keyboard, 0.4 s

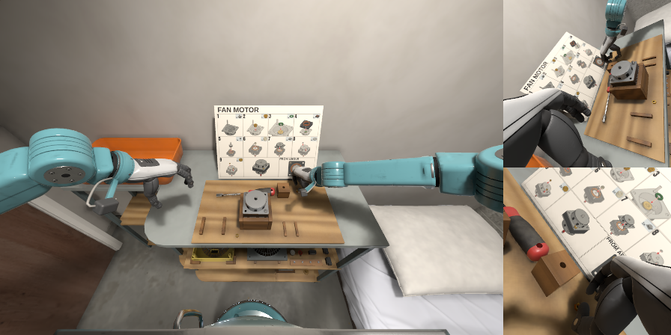R 185 549 396, 0 100 0, -28 0 96, 8, tips 17 31 106, 18 63 107, 6 44 74. L -207 373 255, 0 100 -1, -64 0 -77, 75, tips 15 -2 124, 24 -92 126, 6 -92 125. Base. Head 0 47. Camera 575, 0 73 68, 100 0 0

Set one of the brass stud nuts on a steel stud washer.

R> d1 f16 L> x1
